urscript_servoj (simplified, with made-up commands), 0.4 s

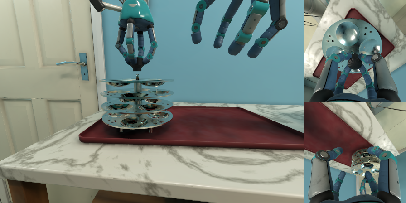R joints 139 43 -107 102 -51 50 150, 430 8 193, 20 31 -93, -25 93 26, 80, tips 0 -46 123, 47 0 123, 0 47 123, -46 0 123. L joints 136 56 -119 94 -48 75 146, 478 202 179, 1 0 -100, -18 98 0, 26, tips 0 19 122, 20 0 123, 0 -20 122, -19 0 123. Torso joints 318. Base. Head 22 11. Camera 165 34 142, 91 36 -20, 37 -93 0
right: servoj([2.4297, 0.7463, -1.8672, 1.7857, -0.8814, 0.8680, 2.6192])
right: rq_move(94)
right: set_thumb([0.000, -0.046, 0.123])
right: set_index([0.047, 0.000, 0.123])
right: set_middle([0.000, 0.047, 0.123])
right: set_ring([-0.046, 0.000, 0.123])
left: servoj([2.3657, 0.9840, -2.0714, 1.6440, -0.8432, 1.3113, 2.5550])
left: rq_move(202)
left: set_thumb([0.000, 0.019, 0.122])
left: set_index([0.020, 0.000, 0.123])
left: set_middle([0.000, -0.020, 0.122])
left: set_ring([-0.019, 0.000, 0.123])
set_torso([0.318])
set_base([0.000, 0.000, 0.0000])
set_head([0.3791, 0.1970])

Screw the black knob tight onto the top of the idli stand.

right: rq_move(93)
right: set_thumb([0.000, -0.047, 0.123])
left: servoj([2.3802, 0.9839, -2.0705, 1.6693, -0.8289, 1.3099, 2.6019])
left: rq_move(232)
left: set_thumb([0.000, -0.012, 0.100])
left: set_index([-0.023, 0.000, 0.086])
left: set_middle([0.000, 0.021, 0.087])
left: set_ring([0.024, 0.000, 0.085])
set_base([0.000, 0.000, -0.0004])
